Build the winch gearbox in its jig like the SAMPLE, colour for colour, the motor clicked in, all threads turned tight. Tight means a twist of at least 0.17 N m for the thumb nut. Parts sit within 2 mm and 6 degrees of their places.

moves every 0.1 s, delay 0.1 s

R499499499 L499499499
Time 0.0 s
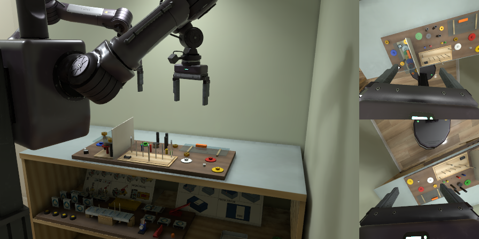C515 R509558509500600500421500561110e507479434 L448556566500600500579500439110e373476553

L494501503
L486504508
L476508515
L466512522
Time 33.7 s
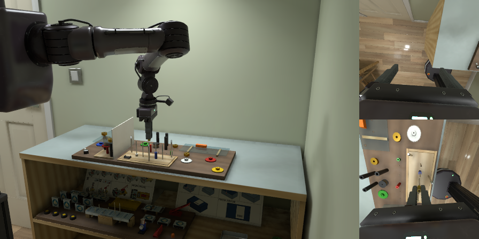C515 R469601541499600500484500401010e495505477 L300559613500600500595500468110e266476549

R500503499499499500500
R500508499499499499500
R500513499
R500518499
R499522499
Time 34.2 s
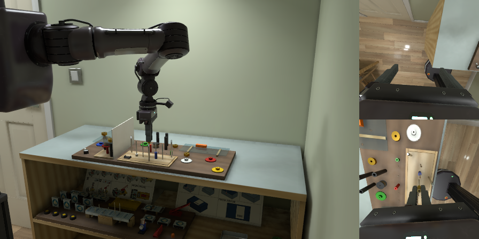C515 R469605541500600499485499401010e494506479 L300559613500600500595500468110e266476549

R500525498
R500525498e498506510
R500521499
R500513499
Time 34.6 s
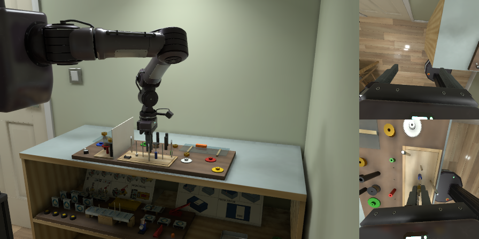C515 R469616541500600499485499401010e494509482 L300559613500600500595500468110e266476549

R500506499500500500510
R499502499500500500509
hold
hold
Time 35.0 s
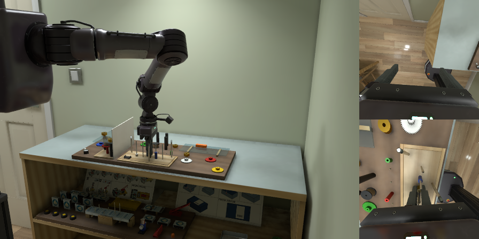C515 R469620541500600499485499401010e493510484 L300559613500600500595500468110e266476549

hold
hold
R500499499
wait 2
R500491499501500500500
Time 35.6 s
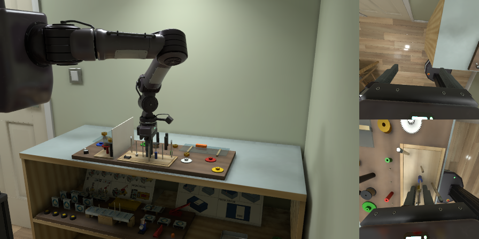C515 R469620541500600499485499401019e493510484 L300559613500600500595500468110e266476549

R500481499
R500469500
R500462503500500500504
R500467517
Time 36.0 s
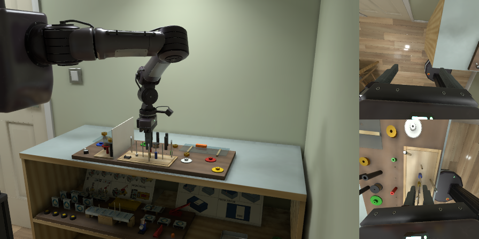C515 R469610542500600500485500401019e494508480 L300559613500600500595500468110e266476549

R499478533500501500500e492489530
R498490543
R498501544
R498515530
